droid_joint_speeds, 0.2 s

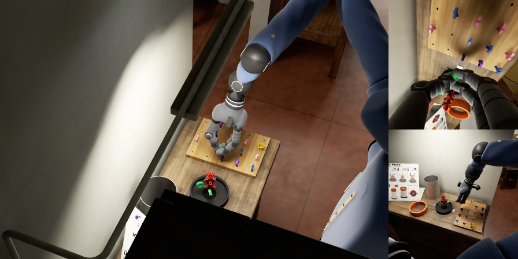R joints 119 43 -110 131 -57 12 -21, 595 -75 103, 8 32 -94, -92 -35 -19, 0, tips 0 -4 175, 15 7 177, -15 3 177. Torso joints 597. Camera 110 1013 1655, 30 -56 -78, -87 -49 2

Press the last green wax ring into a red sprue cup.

[0.25, -0.49, 0.02, 0.28, -0.41, -0.15, -0.60, 1.00, 0.000, 0.000, 0.000, 0.000, 0.000, 0.000, 0.000, 0.000, 0.000, -0.001]
